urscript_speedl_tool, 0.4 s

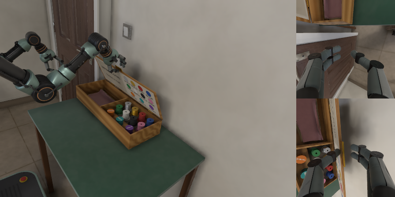R -108 420 1038, 38 71 59, 54 -69 48, 24, tips 0 -21 146, 12 20 146, -12 20 146. L -516 548 1194, 42 86 27, -65 50 -57, 24, tips 0 21 145, 12 -20 146, -12 -20 147. Base. Camera 736, 6 50 86, 99 -13 0

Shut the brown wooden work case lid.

speedl(in_tool([0.001, -0.015, -0.007, -0.01, 0.01, -0.01]), a=5) # right
rq_move(234) # right
set_thumb([0.000, 0.026, -0.009]) # right
set_index([0.000, -0.017, -0.006]) # right
set_middle([0.000, -0.018, -0.007]) # right
speedl(in_tool([0.000, 0.000, 0.000, 0.00, 0.00, 0.00]), a=5) # left
rq_move(206) # left
set_thumb([0.000, 0.000, 0.000]) # left
set_index([0.000, 0.000, 0.000]) # left
set_middle([0.000, 0.000, 0.000]) # left
set_base([0.000, 0.000, 0.000])
